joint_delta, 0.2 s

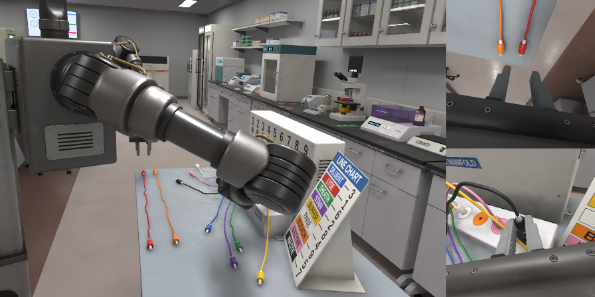R joints 61 50 -104 119 24 -55 -109, 586 -219 122, 87 20 -45, 23 -97 0, 15. L joints 105 38 -136 127 -78 -23 -113, 430 406 112, 16 41 -90, -93 36 0, 32. Torso joints 814. Base. Camera -117 -952 519, 55 79 -25, 83 -56 5

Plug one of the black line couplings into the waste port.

R479489496481535513474485 B500500500
